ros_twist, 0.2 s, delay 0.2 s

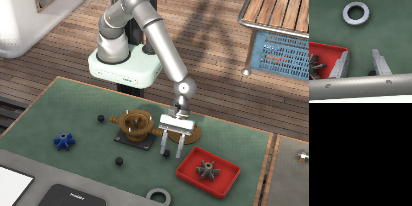R 560 474 76, 65 3 -76, 5 -100 0, 44. Camera 1408 740 1081, -70 -27 -66, -37 93 1

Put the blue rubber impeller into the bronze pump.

twist: {linear: {x: 0.032, y: -0.247, z: -0.001}, angular: {x: -0.02, y: 0.01, z: -0.38}}
gripper: {position: 0.044}
